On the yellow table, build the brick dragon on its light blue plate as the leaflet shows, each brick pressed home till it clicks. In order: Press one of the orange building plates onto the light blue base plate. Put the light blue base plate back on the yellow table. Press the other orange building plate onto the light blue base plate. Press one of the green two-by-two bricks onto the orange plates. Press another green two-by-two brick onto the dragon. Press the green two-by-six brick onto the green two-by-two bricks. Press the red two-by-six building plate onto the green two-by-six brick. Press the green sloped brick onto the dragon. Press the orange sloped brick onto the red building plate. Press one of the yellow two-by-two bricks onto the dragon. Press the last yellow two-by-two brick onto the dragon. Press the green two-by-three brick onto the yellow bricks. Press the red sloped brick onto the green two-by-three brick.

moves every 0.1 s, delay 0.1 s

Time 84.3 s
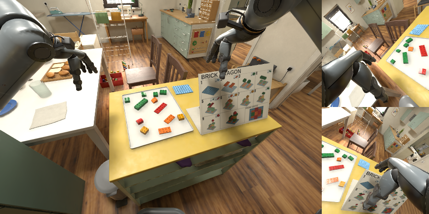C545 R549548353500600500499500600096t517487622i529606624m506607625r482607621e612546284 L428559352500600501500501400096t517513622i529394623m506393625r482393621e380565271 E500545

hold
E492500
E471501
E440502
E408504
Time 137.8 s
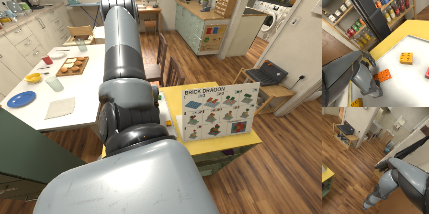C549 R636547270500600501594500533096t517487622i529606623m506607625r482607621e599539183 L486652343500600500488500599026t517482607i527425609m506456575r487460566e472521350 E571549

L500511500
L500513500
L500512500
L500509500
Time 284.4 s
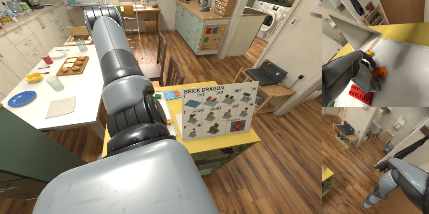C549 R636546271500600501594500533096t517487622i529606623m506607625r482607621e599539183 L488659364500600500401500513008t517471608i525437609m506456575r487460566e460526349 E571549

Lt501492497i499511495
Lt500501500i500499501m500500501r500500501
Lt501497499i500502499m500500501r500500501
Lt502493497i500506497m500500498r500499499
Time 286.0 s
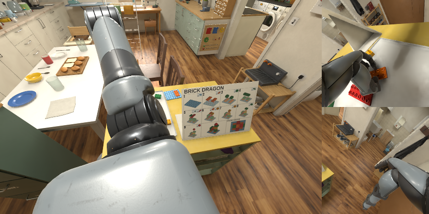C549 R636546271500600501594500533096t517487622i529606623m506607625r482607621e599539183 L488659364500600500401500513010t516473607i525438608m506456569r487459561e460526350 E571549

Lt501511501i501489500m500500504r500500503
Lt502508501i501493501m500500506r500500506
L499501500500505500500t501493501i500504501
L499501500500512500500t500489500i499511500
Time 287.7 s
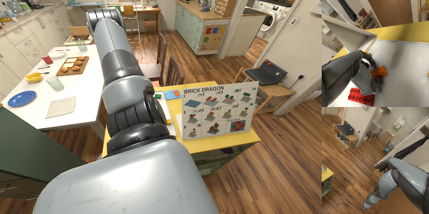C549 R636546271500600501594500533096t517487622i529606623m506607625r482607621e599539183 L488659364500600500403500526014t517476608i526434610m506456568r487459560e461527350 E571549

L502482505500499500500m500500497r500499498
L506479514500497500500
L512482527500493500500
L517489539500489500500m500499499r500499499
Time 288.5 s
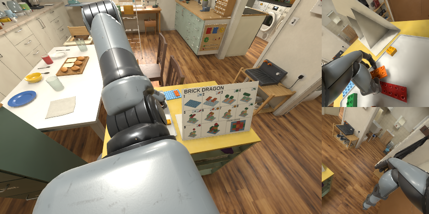C549 R636546271500600501594500533096t517487622i529606623m506607625r482607621e599539183 L497649385500600500400500505015t517476608i526434610m506455563r486458556e461525349 E571549

L521500547501485500500
L521501548501485500500
L521502547501485500500
L520504545501485500500
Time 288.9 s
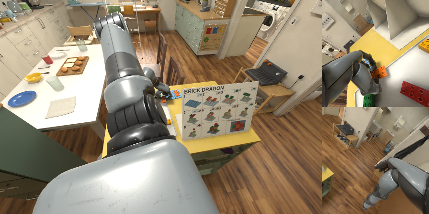C549 R636546271500600501594500533096t517487622i529606623m506607625r482607621e599539183 L506649406500600500401500483015t517476608i526434610m506455563r486458556e464533353 E571549

L518506539501486500500
L515508532501486500500
L510510522501488500500
L505511510501493500500
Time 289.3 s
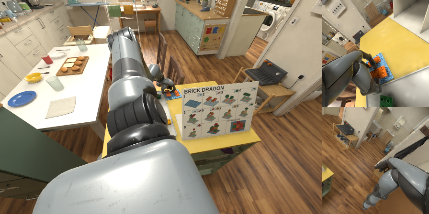C549 R636546271500600501594500533096t517487622i529606623m506607625r482607621e599539183 L513651423500600499407500463015t517476608i526435609m506455563r486458556e469543357 E571549

L501509503501496500500
hold
hold
L500500500501500501500
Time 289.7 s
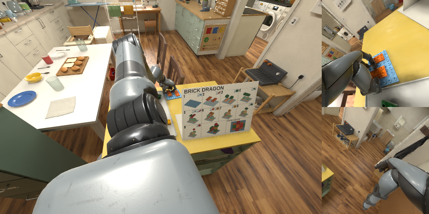C549 R636546271500600501594500533096t517487622i529606623m506607625r482607621e599539183 L515655426500600500410500456015t517476608i526435609m506455563r486458556e471546357 E571549

L500500500
hold
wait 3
L499500499
hold
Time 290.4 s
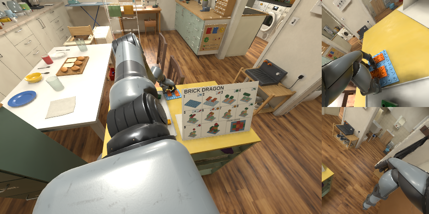C549 R636546271500600501594500533096t517487622i529606623m506607625r482607621e599539183 L515655426499600500410500456015t517476608i526435609m506455563r486458556e471546357 E571549

hold
L500500499
L501502498500501500500
L501503496
L501504497
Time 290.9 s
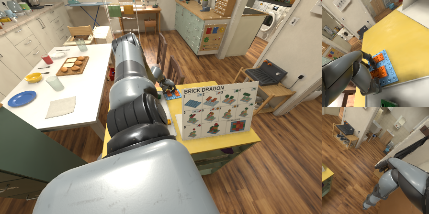C549 R636546271500600501594500533096t517487622i529606623m506607625r482607621e599539183 L515655426499600500410500456015t517476608i526435609m506455563r486458556e471546357 E571549

L500503499
L500504499
L500503500
L500504500
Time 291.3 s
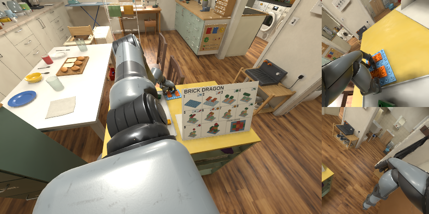C549 R636546271500600501594500533096t517487622i529606623m506607625r482607621e599539183 L515657425499600500410500457015t517476608i526435609m506455563r486458556e471547358 E571549

L500504500
hold
L500504500
hold
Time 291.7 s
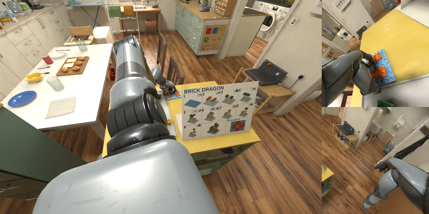C549 R636546271500600501594500533096t517487622i529606623m506607625r482607621e599539184 L515657425500600501410500456015t517476608i526435609m506455563r486458556e471548358 E571549

hold
L500502500t503484493i499516492
Lt504483493i499517491
L500501500
L500502500
L500505499
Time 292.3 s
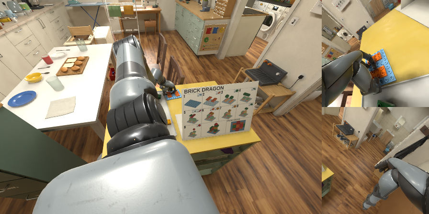C549 R636546271500600501594500533096t517487622i529606623m506607625r482607621e599539183 L515657425499600500410500457015t517476609i526435609m506455563r486458556e471548358 E571549

L500509499
L500516499
L500522499e507514502
L499522499t502483493
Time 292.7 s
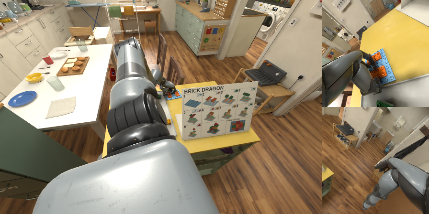C549 R636546271500600501594499533096t517487622i529606623m506607625r482607621e599539185 L515659426500600501410501456015t517476608i526434609m506455563r486458556e472549359 E571549

hold
hold
hold
L500521500
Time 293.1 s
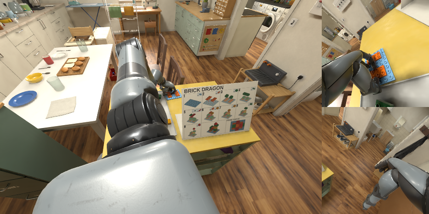C549 R636546271500600501594499533096t517487622i529606623m506607625r482607621e599539185 L515658427500600501410501456015t517476607i526434608m506455563r486458556e473550360 E571549

L500522500
L500523500
hold
hold
L499510499t502487496i499514495
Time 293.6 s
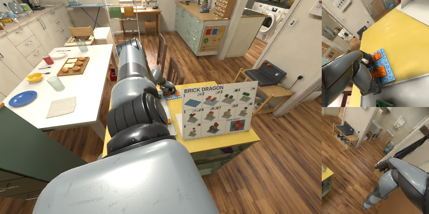C549 R636546271500600501594499533096t517487622i529606623m506607625r482607621e599539186 L515658427500600501410501456015t517476607i526434608m506455563r486458556e473550361 E571549

L499499499500500500500t501496499i500505499
L500496500t500501500i500499500
Lt500502500
L499497498500500500500t500503499i500497499
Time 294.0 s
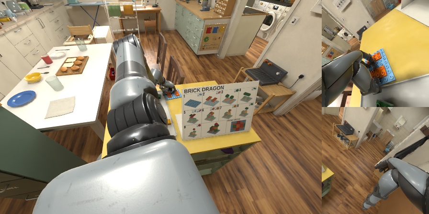C549 R636546271500600500594500533096t517487622i529606623m506607625r482607621e599538183 L514658424500600501410501456015t517476608i526434609m506455563r486458556e471547357 E571549

L499499498t500505500i501494500m500501502r500501502
Lt500503500m500501507r500501505
Lm500501508r500502508
L500502501m500501507
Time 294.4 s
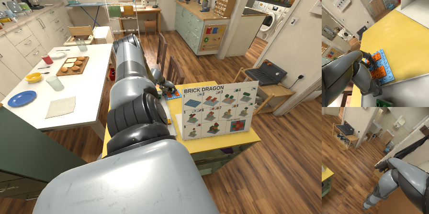C549 R636546271500600501594500533096t517487622i529606623m506607625r482607621e599538184 L514657425500600501410501456022t517480607i526429608m506456566r487458558e471547358 E571549

Lm500500505r500501505
Lt501497500i500502500m500500504r500500503
Lt500492500i499508500
Lt500488500i499511500
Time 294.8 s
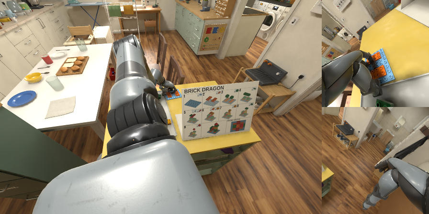C549 R636546271500600501594500533096t517487622i529606623m506607625r482607621e599538183 L514658425500600501410501456021t517480608i526428608m506457574r487460566e471547358 E571549

Li499511500
Lt500499500i500501500
L500501500t502497497i500506496m500500498r500500499
L500501500499500501500t502491495i499512493m500500497r500500497
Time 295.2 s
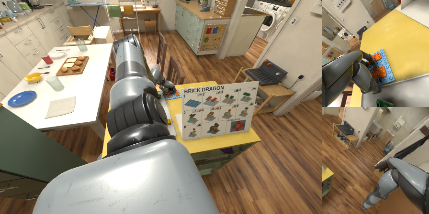C549 R636546271500600501594500533096t517487622i529606623m506607625r482607621e599538184 L514657425500600501410501456013t516475609i526434611m506457575r487460566e471547358 E571549

Lt503486493i499516491
Li499515492m500500497r500500497
Lt503483493i499518491m500500497r500500497
Lm500500497
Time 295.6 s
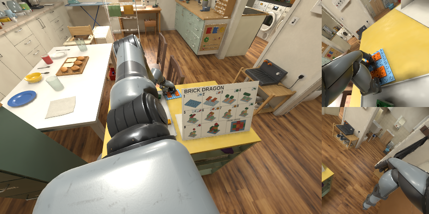C549 R636546271500600501594500533096t517487622i529606623m506607625r482607621e599538183 L514658425499600500410499456014t517475608i526434609m506457572r487460563e471547358 E571549

Lm500500497r500500497
Lm500500497
Lm500500497r500499497
L499502500
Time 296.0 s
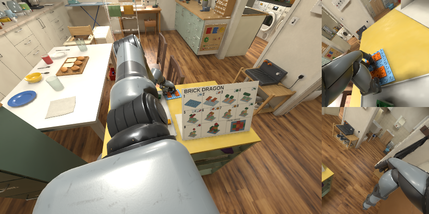C549 R636546271500600501594500533096t517487622i529606623m506607625r482607621e599538183 L514658425500600500410499456014t517475608i526434609m506456568r487460560e471547358 E571549

L499505500m500500497r500499498
L499513500
L499521499500500500500
L499522499m500499499r500499499
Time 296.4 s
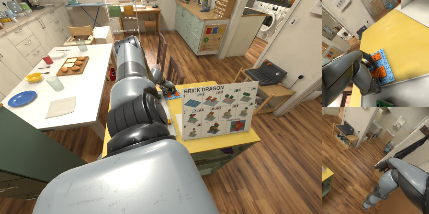C549 R636546271500600501594499533096t517487622i529606623m506607625r482607621e599539184 L515658426500600500410500456014t517475608i526434609m506456564r487458557e472549359 E571549

L500522500
hold
hold
L499509500499500501500
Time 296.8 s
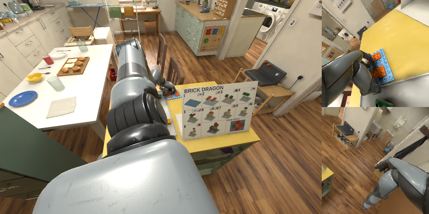C549 R636546271500600501594499533096t517487622i529606623m506607625r482607621e599539186 L515658427501600501410501456015t517475606i526433608m506456563r486457557e473550360 E571549

L499499499500500500500
L499497499
hold
hold
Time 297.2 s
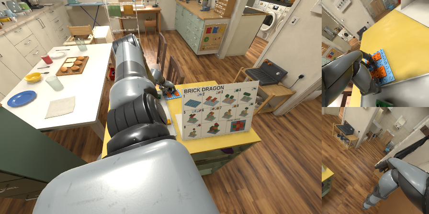C549 R636546271500600500594500533096t517487622i529606623m506607625r482607621e599538183 L514657424501600501410501456014t517475608i526434609m506455563r486457556e470547357 E571549

hold
hold
hold
L500500502
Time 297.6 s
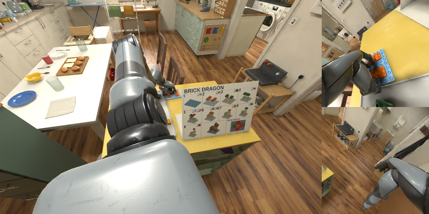C549 R636546271500600501594500533096t517487622i529606623m506607625r482607621e599538184 L514657424501600501410501456014t517475608i526434610m506455563r486457556e471547358 E571549

hold
hold
L500500500
hold
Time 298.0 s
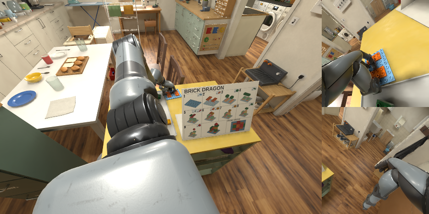C549 R636546271500600501594500533096t517487622i529606623m506607625r482607621e599538183 L514657425501600501410501456014t517475609i526435610m506455563r486457556e471547357 E571549

hold
Lt502486495i499513494
Lt501495498i500505498
L500499500t500501500i500499500
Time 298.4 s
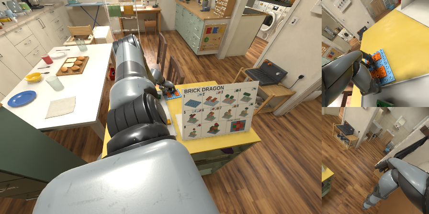C549 R636546271500600501594500533096t517487622i529606623m506607625r482607621e599538183 L514657425501600501410501456014t517475608i526434610m506455563r486457556e471547357 E571549

Lt500502500
Lt500503500i500498500
Lt500504500i500495500m500500502r500501502
Lt500501499m500500506r500501505
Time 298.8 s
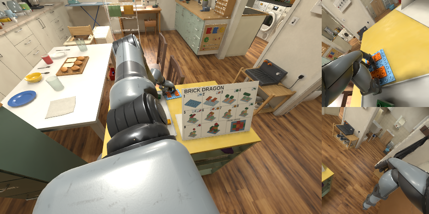C549 R636546271500600501594500533096t517487622i529606623m506607625r482607621e599538183 L514657425501600501410501456016t517477608i526433610m506455563r486457556e471547358 E571549

Li500497499m500502507r500502506
Lm500501507r500502506
L500499499m500500506r500501505
Lr500500504
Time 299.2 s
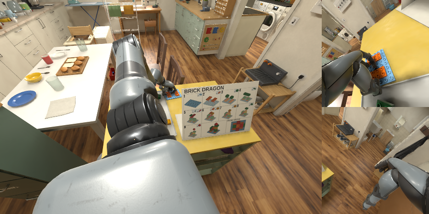C549 R636546271500600501594500533096t517487622i529606623m506607625r482607621e599538183 L514657425501600501410501456019t517478608i526429609m506457571r487460563e471547357 E571549

L500497500
L500495500
L500492500
L500491500
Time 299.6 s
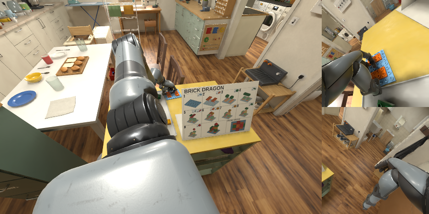C549 R636546271500600501594500533096t517487622i529606623m506607625r482607621e599538183 L514656425501600501410501456019t517478608i526429609m506456574r487460566e470546357 E571549

L500494500
hold
hold
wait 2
L500500499
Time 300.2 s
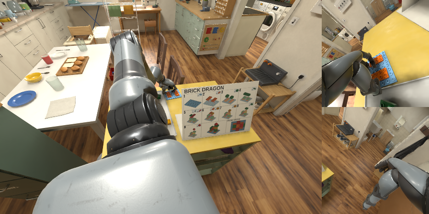C549 R636546271500600501594500533096t517487622i529606623m506607625r482607621e599538183 L514654425501600501410501456019t517478607i526429609m506456574r487460567e470544357 E571549

L500499498
hold
hold
hold
L500495500
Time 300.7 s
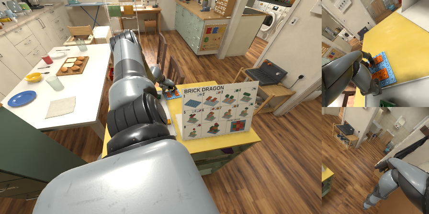C549 R636546271500600501594500533096t517487622i529606623m506607625r482607621e599538183 L514653425501600501410501456019t517478607i526429609m506456574r487460567e470544357 E571549

L500490500
L500487500
L500487499
L500489500
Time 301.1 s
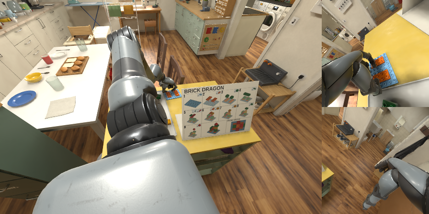C549 R636546271500600501594500533096t517487622i529606623m506607625r482607621e599538183 L514649424501600501410501456019t517478607i526429609m506456574r487460567e469541356 E571549

L500493500
L500497500
hold
hold
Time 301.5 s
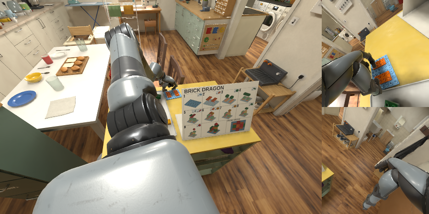C549 R636546271500600501594500533096t517487622i529606623m506607625r482607621e599538183 L514647424501600501410501456019t517478607i526429609m506456574r487460567e468539356 E571549

hold
Lt500500501i500499502m500500501
Lt500505508i500492510m500499512
Lt500517515i502479516m500490532
Lt500526514i502472512m500462546
Lt500529506i502478504m500440536
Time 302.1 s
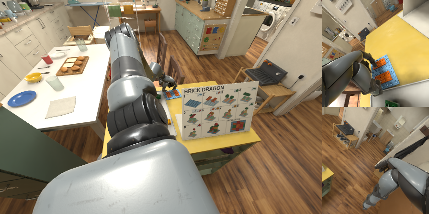C549 R636546271500600501594500533096t517487622i529606623m506607625r482607621e599538183 L514647425501600501410501456030t517484616i527419620m506456589r487460567e468539356 E571549

Lm500447517
Li501495499m500474501
Li500496499m500490499
hold
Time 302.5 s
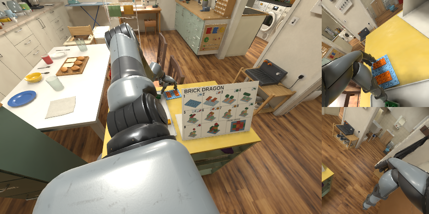C549 R636546271500600501594500533096t517487622i529606623m506607625r482607621e599538183 L514647425501600501410501456096t516512622i529397624m506396625r487460567e468539356 E571549

L497497499t500495502i499509501m500506501
L492493498500501500500t500490502i498515501m500512500
L483491496500503500500t500489502i499514501m500512500
L473491493500504500500t500489501i499511500m500511500
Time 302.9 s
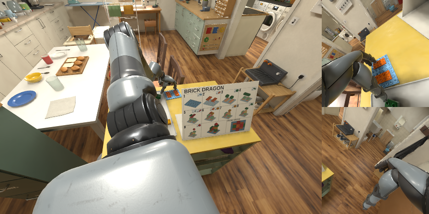C549 R636546271500600501594500533096t517487622i529606623m506607625r482607621e599538183 L513645424501600501410501457091t516509623i528404625m506401625r487460567e467538355 E571549

L463492490500504500500i499512500m500512500
L455494489499504500500t500496499i499511500m500512500
L452496488499504500500t500496498i500504500m500512500
L450497488499504500500t500493499i500505500m500505500
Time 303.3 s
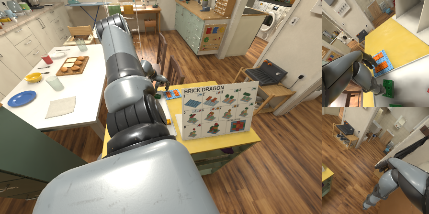C549 R636546271500600501594500533096t517487622i529606623m506607625r482607621e599538184 L498642420501600501407501462064t517497624i527419625m506415625r487460567e464532353 E571549

L450498487499504500500t500490500m500505500
L450499487500504501500t500489500
L449500487500504501500t500494500i500504499m500505499r500500499
L448500488499504500500t500500499i500500499m500501500r500500501
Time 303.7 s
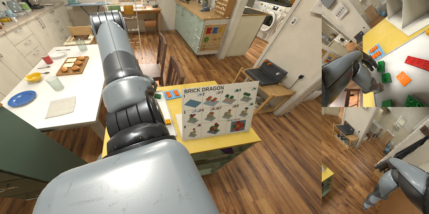C549 R636546271500600501594500533096t517487622i529606623m506607625r482607621e599538183 L476641415500600501405501468048t517488624i526423625m506423625r487460567e462529351 E571549

L449501488499504500500t500498500i500499500r500500501
L450502487499504500500t500492499i500502500m500502499r500500499
L451502487499504501500t500498500i500499500m500499500r500500499
L453503488500504501500t500499500i500499500r500500499
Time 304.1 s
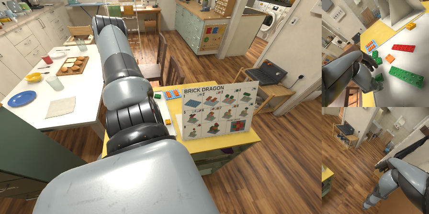C549 R636546271500600501594500533096t517487622i529606623m506607625r482607621e599538183 L454641410501600501403501474043t517483623i526424624m506425624r487460567e461533352 E571549

L459505490500504500500r500500501
L466507491499504500500
L475509494499503501500
L486510497500502501500
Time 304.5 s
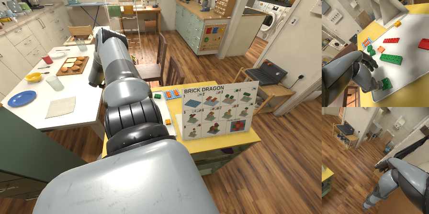C549 R636546271500600501594500533096t517487622i529606623m506607625r482607621e599538184 L436643405500600500402500480043t517483623i526423624m506424624r487460567e458543353 E571549

L494509498
hold
L500501499500500500500
L500499500
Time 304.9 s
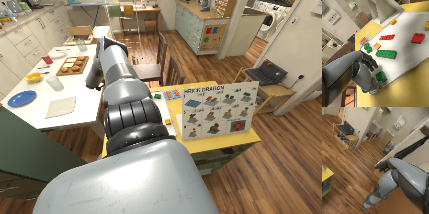C549 R636546271500600501594500533096t517487622i529606623m506607625r482607621e599538183 L433647404500600500402500482043t517483623i526423624m506424624r487460567e457548353 E571549

hold
L500501500500501500500
L501505500500502500500
L501508499
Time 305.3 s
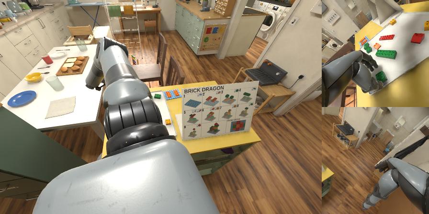C549 R636546271500600501594500533096t517487622i529606623m506607625r482607621e599538183 L433647404500600500401500483043t517483623i526423624m506424624r487460567e457548353 E571549

L501511499
L500511500
L500509500
L500506500
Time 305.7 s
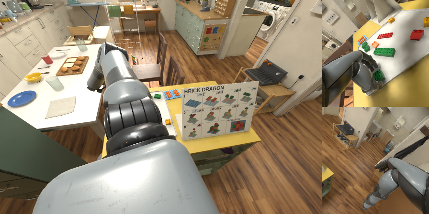C549 R636546271500600501594500533096t517487622i529606623m506607625r482607621e599538183 L433652404500600500401500484043t517483623i526423624m506424624r487460567e457552353 E571549

L500503500
hold
hold
L500500500
hold
